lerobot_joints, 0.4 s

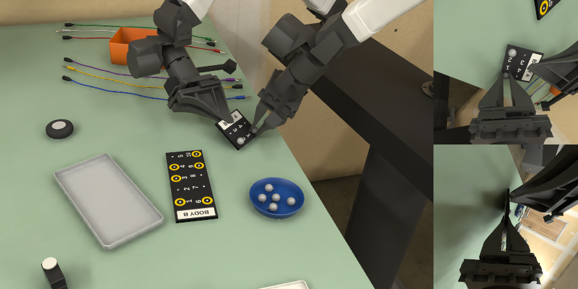R joints 12 53 74 51 29 -6, 447 -68 34, -16 86 -49, -25 45 86, 5. L joints 47 28 108 15 84 -82, 401 -31 23, 26 -43 -86, 68 -55 48, 13. Camera 776 644 563, -32 -73 -60, -93 38 3
{"right_j1.pos": 12.1, "right_j2.pos": 53.4, "right_j3.pos": 73.6, "right_j4.pos": 50.6, "right_j5.pos": 29.4, "right_j6.pos": -6.4, "right_grip.pos": 7, "left_j1.pos": 47.4, "left_j2.pos": 27.5, "left_j3.pos": 108.1, "left_j4.pos": 14.6, "left_j5.pos": 84.3, "left_j6.pos": -82.4, "left_grip.pos": 17}

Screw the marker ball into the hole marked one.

{"right_j1.pos": 12.1, "right_j2.pos": 53.4, "right_j3.pos": 73.6, "right_j4.pos": 50.6, "right_j5.pos": 29.4, "right_j6.pos": -6.4, "right_grip.pos": 0, "left_j1.pos": 47.2, "left_j2.pos": 25.7, "left_j3.pos": 113.7, "left_j4.pos": 10.5, "left_j5.pos": 84.2, "left_j6.pos": -109.0, "left_grip.pos": 16}
